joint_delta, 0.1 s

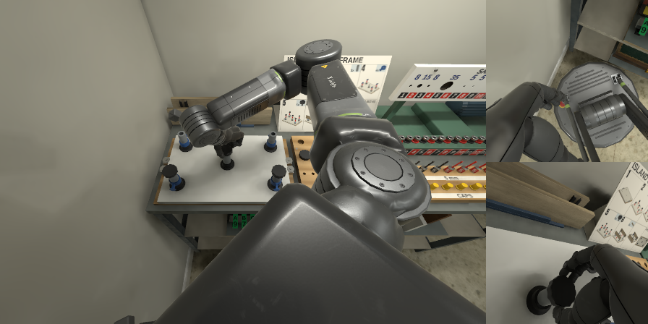R joints 87 55 -103 128 60 -111 149, 356 -300 941, 0 0 -100, 23 -97 0, 40, tips 12 18 124, 25 73 126, 6 73 125, -10 43 56, -22 42 51. L joints -35 10 -4 140 22 -102 28, 101 145 789, -61 -35 -71, -75 -2 66, 96, tips 15 12 123, 21 -106 124, 4 -106 125, -13 -107 122, -28 -104 102. Torso joints 336. Base. Head -46 54. Camera 46 -54 1418, 40 -42 -81, -72 -69 1

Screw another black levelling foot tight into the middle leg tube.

R509501509503513491498503t501498500i500502500m500501500r500499499l500500500 B500500500 E501499
